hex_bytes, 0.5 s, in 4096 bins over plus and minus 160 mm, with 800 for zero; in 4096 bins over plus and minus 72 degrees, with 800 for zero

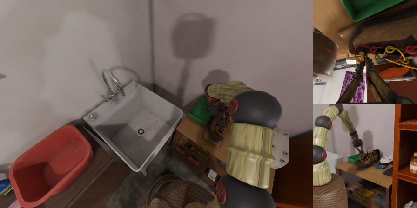R 452 713 313, 37 69 -61, 86 -1 51, 5. Base. Head 39 54. Camera 841, 0 81 58, 100 0 0

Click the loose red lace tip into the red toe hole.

8247F783E800800800FFF800800800800800
